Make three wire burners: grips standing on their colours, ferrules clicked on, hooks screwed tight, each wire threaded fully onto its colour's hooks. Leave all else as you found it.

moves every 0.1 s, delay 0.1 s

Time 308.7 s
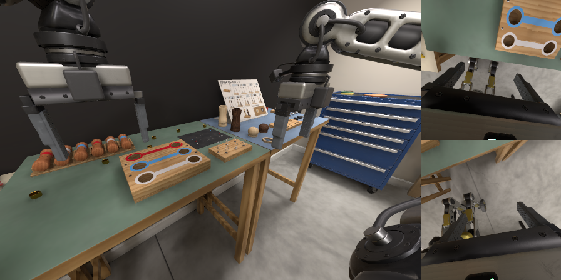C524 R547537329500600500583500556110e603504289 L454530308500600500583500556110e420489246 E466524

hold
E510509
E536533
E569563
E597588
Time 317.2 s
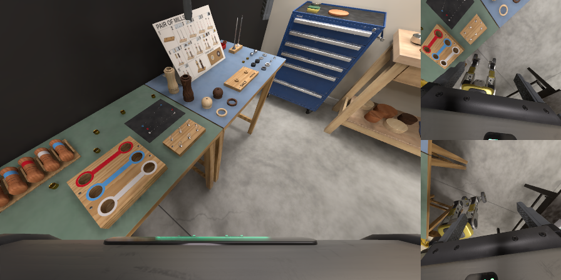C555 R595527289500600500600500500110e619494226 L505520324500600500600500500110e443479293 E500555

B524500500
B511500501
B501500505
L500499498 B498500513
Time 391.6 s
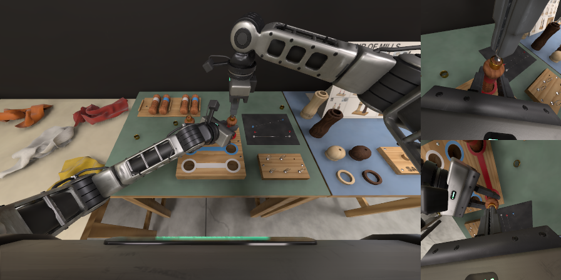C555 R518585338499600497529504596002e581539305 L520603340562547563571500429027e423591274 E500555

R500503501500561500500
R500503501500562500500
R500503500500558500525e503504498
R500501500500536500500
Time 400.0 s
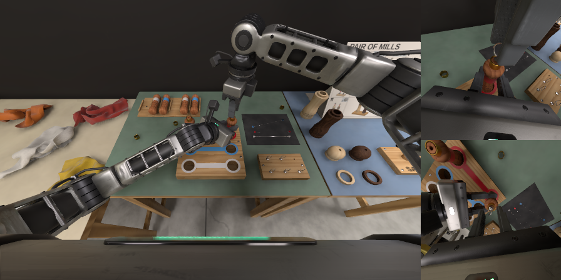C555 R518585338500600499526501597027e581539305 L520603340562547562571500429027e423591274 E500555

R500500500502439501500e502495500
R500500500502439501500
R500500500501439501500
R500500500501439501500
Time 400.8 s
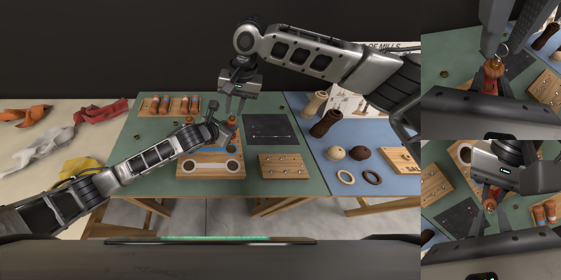C555 R518586338497600500400497504021e583537304 L520603340562547562571500429027e423591274 E500555

hold
hold
R500500500500504500500
R500502500500525500500
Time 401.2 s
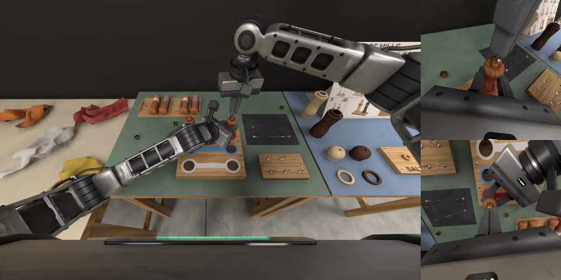C555 R518586338496600499401496484002e583537304 L520603340562547562571500429027e423591274 E500555

R500503500500548500500e500502500
R500503500500559500500
R500503501500561500500
R501503501500561500500e499503500
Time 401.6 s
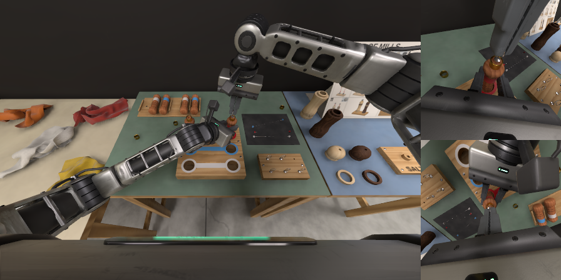C555 R518585338496600502408496539002e584538304 L520603340562547563571500429027e423591274 E500555

R501503500500561500500
R501503500500562500500
R501503500499562500500e497502501
R501503500499561500500
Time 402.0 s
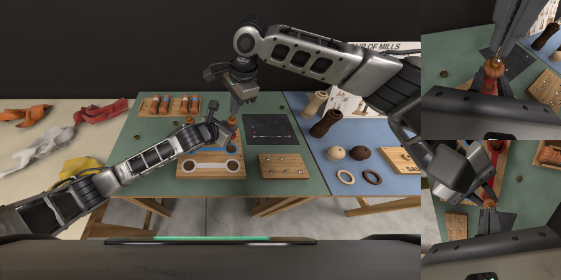C555 R518585338499600504484496599002e583539304 L520603340562547562571500429027e423591274 E500555

R501503500500561500500
R501503499500562500500
R500503499500562500500
R500503499499562500500e496503501
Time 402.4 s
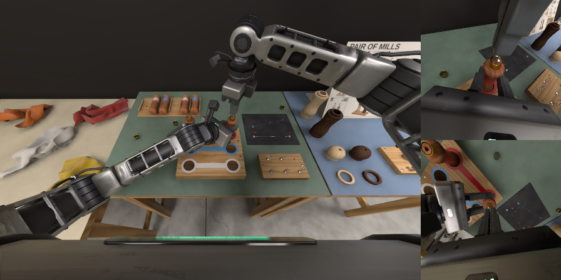C555 R519585338503600503567496574002e581541305 L520603340562547562571500429027e423591274 E500555

R500503500500559500500
R500503500500548500500
R500503500500534500500
R500503500500519500500
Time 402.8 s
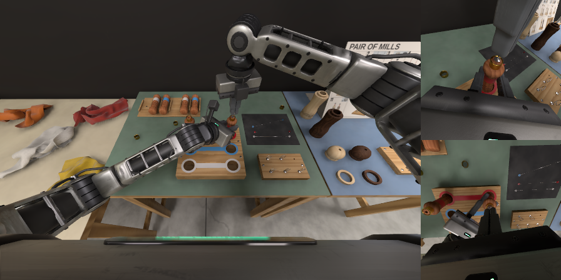C555 R519585338504600500600496508002e579542305 L520603340563547562570500428027e422590274 E500555

hold
hold
R500502500500504500523 L500500501500498500523
R500500500
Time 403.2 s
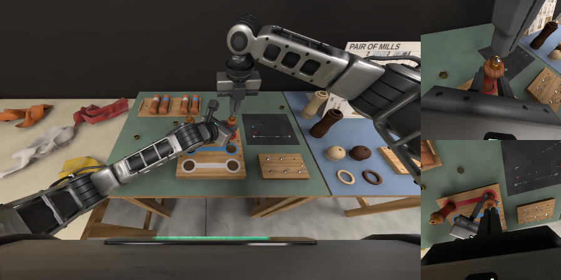C555 R519585338504600500600496499003e579542305 L520603340564547561569500428027e422590275 E500555

hold
hold
hold
L499500500500499500500
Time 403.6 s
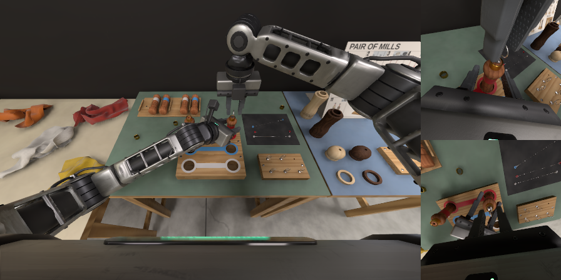C555 R519585338504600500600495496026e579542305 L520603340563547562570500429050e423590274 E500555

hold
hold
hold
R500495500 L497498496
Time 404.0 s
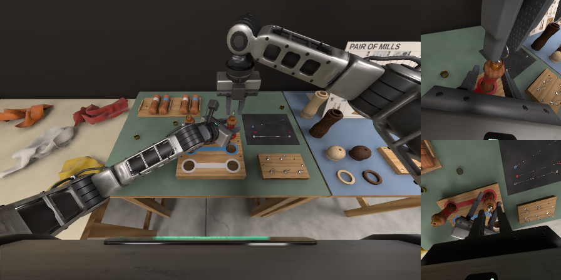C555 R519585338504600500600496496026e579542305 L520603340562547562571500429050e423591274 E500555

R501489500500499500500e503487501 L492494492
R504483498500495501500e508479500 L484488487
R510483494500489501500e514479497 L477484484500499500500
R521492488499478501500 L469478485500496500500e473493491
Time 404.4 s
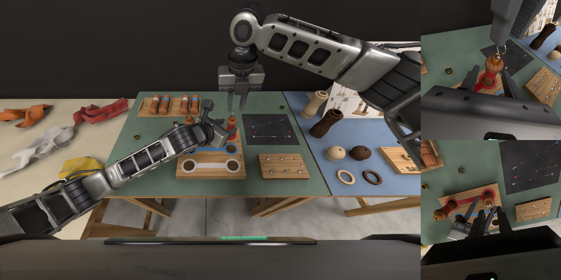C555 R521579337504600500600496504026e583535305 L514598335562547563571500430050e416590271 E500555

R530504483498468501500 L463474489500494500500
R537515480498462501500 L457471494500492500500
R539522478498458501500 L454473497500491500500
R540525477498456501500 L452483499500490500500
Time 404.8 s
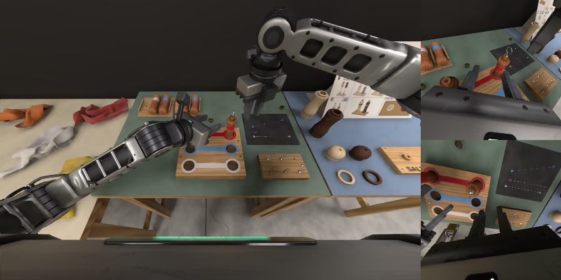C555 R535584328502600499584499555026e598537296 L496587332555547569578500438050e403585266 E500555

R540527477498456501500 L454498499500490500500
R540527477498456501500 L461516499500491500500
R540527477498457501500 L469529499500493500500
R538525478498459501500 L480529499500496500500
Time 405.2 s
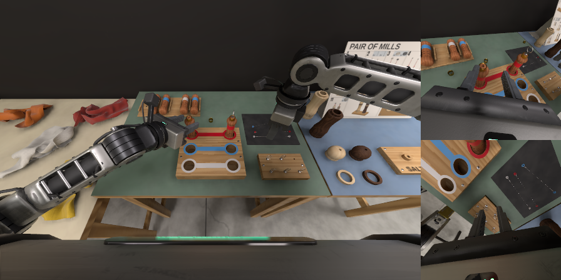C555 R552596318501600498534502594026e613541281 L479592331546547575585500448050e393581255 E500555

R535523480499462501500 L490521500500498500500
R526518485499471501500 L496512500
R517512490499481501500
R508505495499490500500
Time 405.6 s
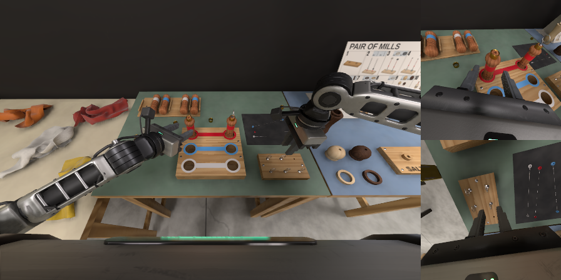C555 R563603312500600497494503600026e619541271 L476597331545547576586500450050e391581251 E500555

hold
hold
hold
hold
R500507501500499500500 L502501503
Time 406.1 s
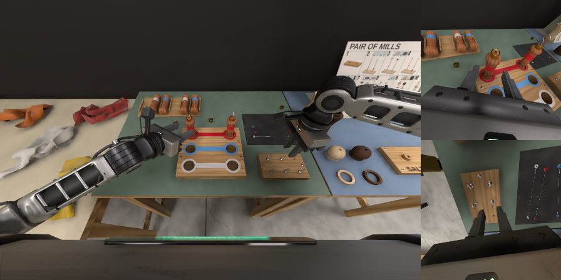C555 R565604311501600496488504599026e620541269 L476598331545547576586500450050e392581251 E500555

R500514501 L503503506
R499520500500499500500 L506506510
R499521500 L508508513501500500500
R500516500500499500500 L509509515e511506511
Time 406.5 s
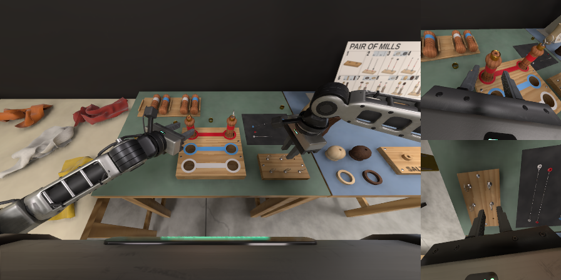C555 R564610311501600496487504599026e619543269 L478599334545547576586500450050e395584253 E500555

R500510501 L508508515
L507506512
L505504507
L502502503
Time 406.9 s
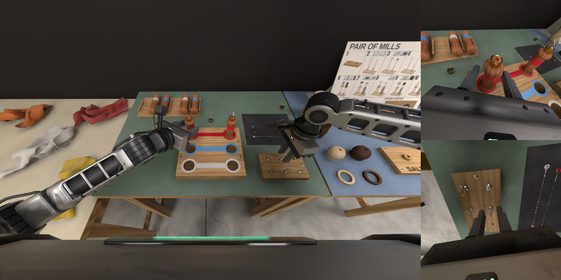C555 R564614312501600496486504599026e619544270 L482602340545546576586500450050e398585257 E500555

hold
R500500500
R500500500500500500474
hold
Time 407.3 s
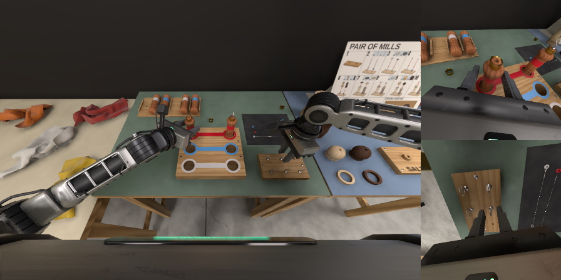C555 R564614312501600496486504599011e619544270 L482603340545547576586500450050e399586257 E500555

hold
hold
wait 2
R500497500 L499501500500499500460
R499493499501500501500 L499501500500499500460
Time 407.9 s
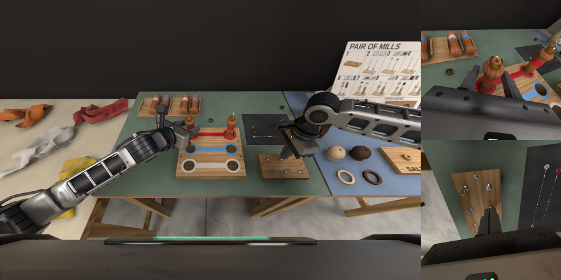C555 R564614311501600496486504599002e619544270 L482603340544547577587500450041e399586257 E500555

R499485499 L500500500499500500460
R496479500500498500500 L500500500
R488475504500493500500
R477475507500487500500
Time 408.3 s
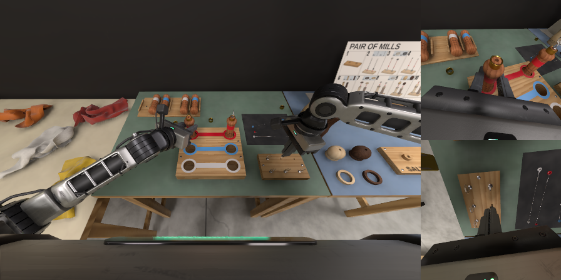C555 R562605312500600497482503598002e619542271 L482603340544547576587500450027e399586257 E500555

R465479510500481500500
R456483514500476500500e472498540
R451485515500473500500e465497543
R450486515500473500500
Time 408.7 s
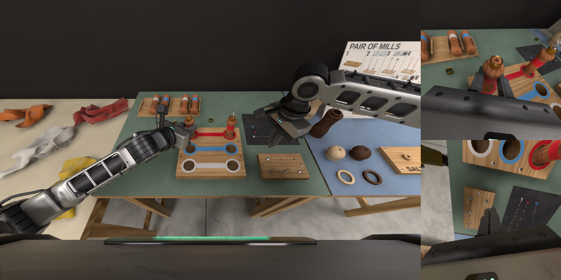C555 R545597317501600497450503587002e608541286 L482603340544547576587500450027e399586257 E500555

R450486515500473500500
R450485516500472500500
R450486515500472500500
R450486515501473500500
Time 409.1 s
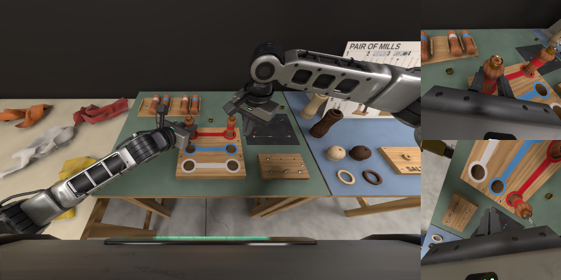C555 R523591324503600498420504559002e589540301 L482603340544547576587500450027e399586257 E500555

R450486516501473501500
R450485516501472501500
R450486515500472500500
R451486515500473500500
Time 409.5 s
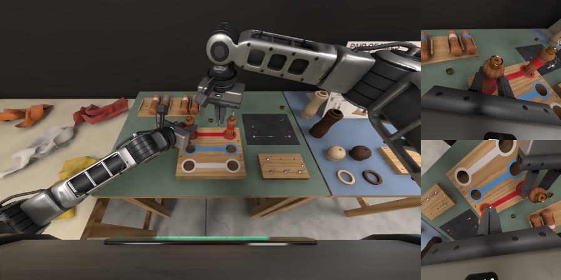C555 R501585331504600499403504522002e568536309 L482603340544547576587500450027e399586257 E500555

R453486515501474500500
R457487514501476501500
R467491511501482501500
R478494507501488501500
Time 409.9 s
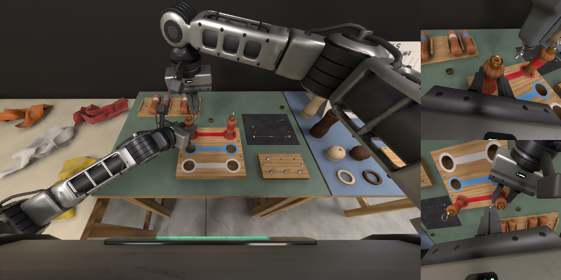C555 R483580336504600500401504488002e549532310 L482603340544547576587500450027e399586257 E500555

R490497504501494500500
hold
hold
hold
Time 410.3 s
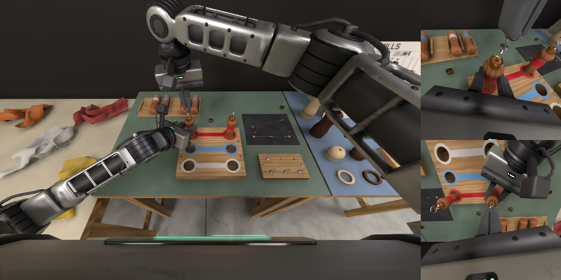C555 R481579337504600501402504483002e545532310 L482603340544547576587500450027e399586257 E500555

hold
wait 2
R500503501
R500506501499500500500
R499509501e498500500
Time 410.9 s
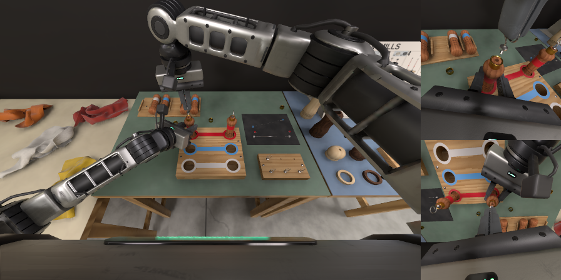C555 R481580337504600501402504483002e545532310 L482603340544547576587500450027e399586257 E500555

R499510501
R500509501
R500509500
R500507500
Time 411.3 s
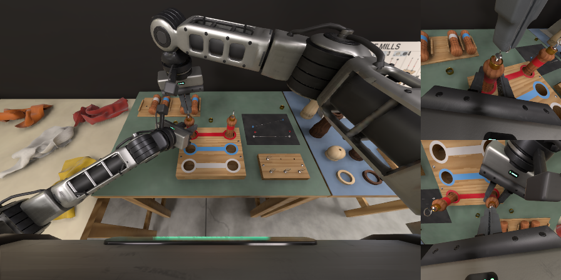C555 R481584338504600501402504483002e545533310 L482603340544547576587500450027e399586257 E500555

R500505500
R500503500
hold
hold
R500503500500525500500
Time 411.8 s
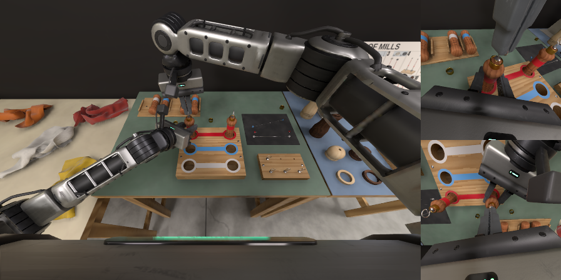C555 R481585338504600500402504483002e545534310 L482603340544547577587500450027e399586257 E500555

R500503500500550500500
R500503499500561500500
R500503500500562500500e500504500
R499503500499561500500
